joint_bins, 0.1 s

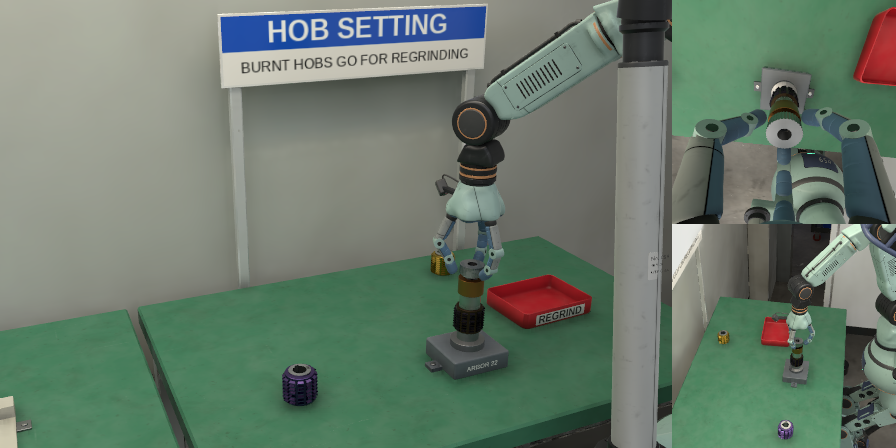R joints -36 5 116 -7 52 145, 312 224 184, 0 0 -100, -27 -96 0, 47, tips 0 -31 147, 28 16 147, -27 16 146. Torso joints 222. Camera -756 785 701, 90 -27 -35, -29 -96 0

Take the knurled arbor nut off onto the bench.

128 128 128 128 128 150 66 128 128 128 128 128 128 128 128 128 128
